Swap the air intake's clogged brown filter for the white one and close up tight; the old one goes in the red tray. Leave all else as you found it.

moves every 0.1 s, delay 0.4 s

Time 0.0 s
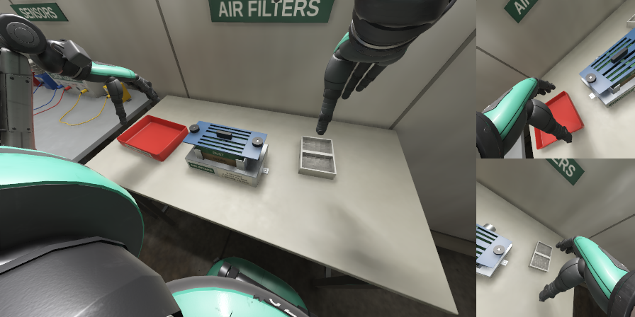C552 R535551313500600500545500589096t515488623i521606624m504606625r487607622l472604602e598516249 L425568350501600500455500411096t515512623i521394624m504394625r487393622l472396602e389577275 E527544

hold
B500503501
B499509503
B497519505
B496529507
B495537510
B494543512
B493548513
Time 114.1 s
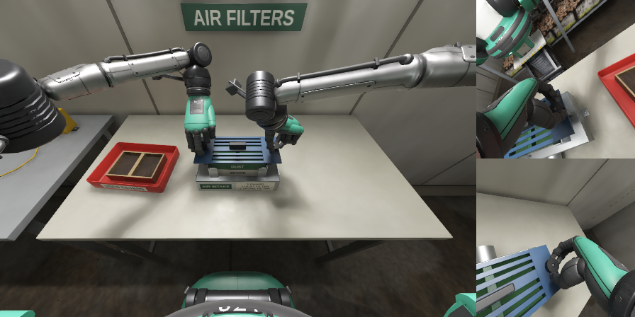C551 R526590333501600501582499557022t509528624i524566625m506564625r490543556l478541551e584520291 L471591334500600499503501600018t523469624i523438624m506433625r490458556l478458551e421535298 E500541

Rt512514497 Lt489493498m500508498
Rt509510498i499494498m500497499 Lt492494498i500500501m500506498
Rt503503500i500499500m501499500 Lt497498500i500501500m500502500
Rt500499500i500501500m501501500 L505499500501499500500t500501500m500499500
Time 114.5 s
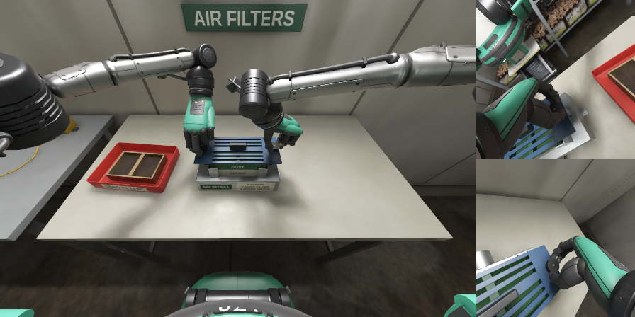C551 R526590333501600500585499553023t510527624i523567626m506565625r490543556l478541551e582520292 L471591334500600499508501600017t522468623i523439624m506433625r490458556l478458551e423534298 E500541

Rt500499500i500502500m500502500 Lt499501500i500499499m500499500
Rt501499500i500503500m500503500 Lt498502500i500498500m500498500
Rt501498500i500503500m500503500 Lt497502500i500498500m500498500
R500498500t503494500i500506500m500506500r500499502l500499501 L502498500t496506500i500493500m500494499r500501502l500501501
R500489500t505491500i500507500m500508500r500500504l500499503 L501489500t493511500i500488500m500493499r500501504e500491499
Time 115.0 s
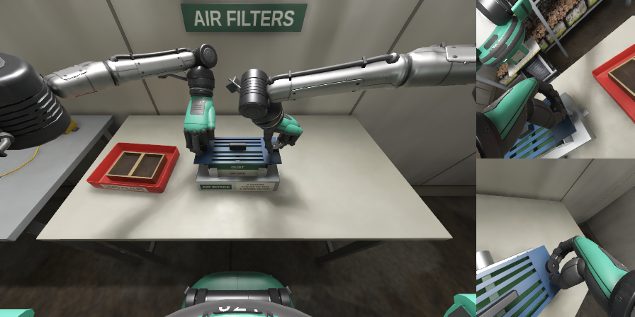C551 R526590333501600500585499553025t509526624i524567626m507565625r490543556l478541551e581520292 L471591334499600499508501600019t524469624i524438624m507432626r490458556l478458551e423534298 E500541

R501479498t505498500i500501500m500503500r500499503e503488495 L499479498t492507500i500494501m500499500l501502505e498484498
R506472492t503496500i500504500m500505500r500497504l501499506e507477489 L493472492t495507500i500493501m500496500r500503504e489481494
R512469485t502492500i500509500m500509500r500497504e513472483 L487469485t498509500i500491501m500492500r500502504l500501503e482476490
R519464477i500510500m500510500e519467475 L480464477t500509500i500491500m500490500l500500502e473473484
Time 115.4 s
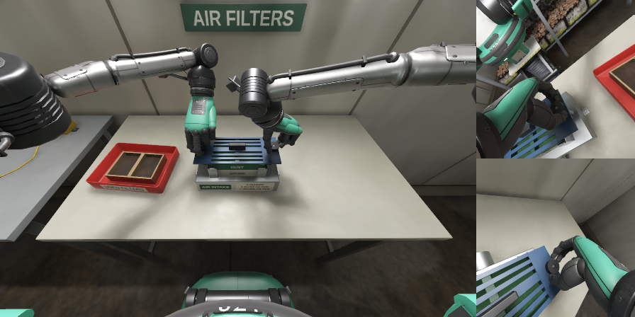C551 R525590333500600500585500553033t509522624i523571625m506569625r490543556l478541551e581520292 L472591334500600499507501600027t523474624i524433624m507429626r490458557l478459551e423534298 E500541

R523463473r500500502l500500502e523472472 L477464473i500494500r500500502l500500502e469477481
R520469477r500500502e521478474 L480470476t500503500r500500502
R515480484e513482479 L486480483l500500502
R508491492r500500502 L493490492
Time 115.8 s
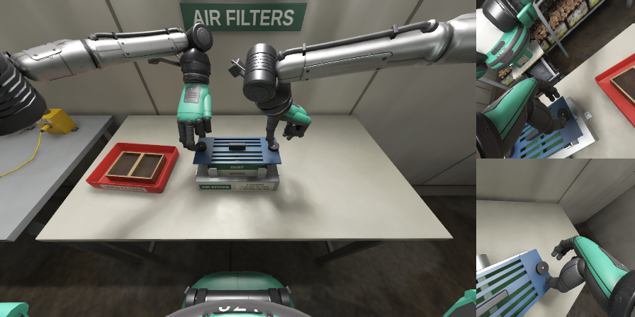C551 R528579330500600500585500553048t514515624i524578626m507578625r490540562l479540557e584512287 L469580331500600500507500600047t515484624i524422625m507422625r491461562l479461556e419526295 E500541

Rr500501501 L497497499r500499501
hold
hold
hold
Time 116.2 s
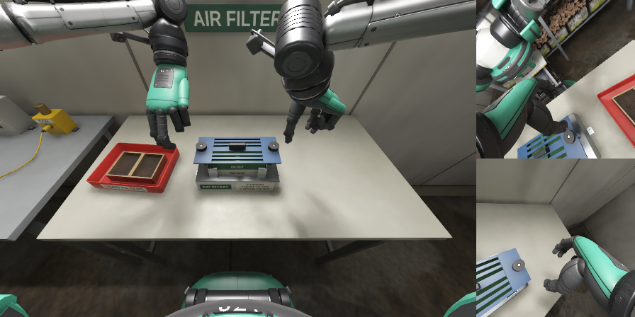C551 R536567322500600501585500553059t515510624i524584625m507584625r490539565l478540559e592502277 L461568322500600500507500600059t515491624i524416625m507416625r491461565l478461558e409518289 E500541

hold
hold
hold
hold
